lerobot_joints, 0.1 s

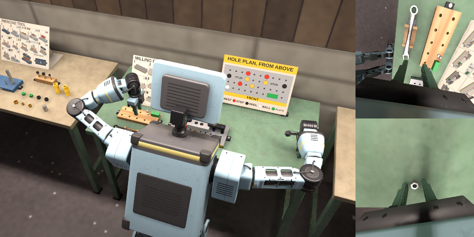R joints 111 79 -81 89 88 -89 -93, 471 -550 15, 0 0 -100, 97 23 0, 36. L joints 140 74 -85 127 -71 105 -35, 375 336 167, 0 0 -100, 100 -1 0, 36. Torso joints 351. Base. Camera -751 -342 1468, 64 25 -73, 33 -94 -4
{"right_j1.pos": 111.0, "right_j2.pos": 79.4, "right_j3.pos": -81.4, "right_j4.pos": 89.5, "right_j5.pos": 88.3, "right_j6.pos": -88.6, "right_j7.pos": -93.5, "right_grip.pos": 32, "left_j1.pos": 140.2, "left_j2.pos": 74.0, "left_j3.pos": -84.9, "left_j4.pos": 127.0, "left_j5.pos": -70.9, "left_j6.pos": 105.1, "left_j7.pos": -34.6, "left_grip.pos": 33, "t1.pos": 351.0, "forward.pos": 0.0, "left.pos": 0.0, "turn_left.pos": 0.0}

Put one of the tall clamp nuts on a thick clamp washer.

{"right_j1.pos": 111.0, "right_j2.pos": 79.4, "right_j3.pos": -81.4, "right_j4.pos": 89.5, "right_j5.pos": 88.3, "right_j6.pos": -88.6, "right_j7.pos": -93.5, "right_grip.pos": 0, "left_j1.pos": 140.2, "left_j2.pos": 74.0, "left_j3.pos": -84.9, "left_j4.pos": 127.0, "left_j5.pos": -70.9, "left_j6.pos": 105.1, "left_j7.pos": -34.6, "left_grip.pos": 33, "t1.pos": 351.0, "forward.pos": 0.2, "left.pos": 0.0, "turn_left.pos": 0.0}
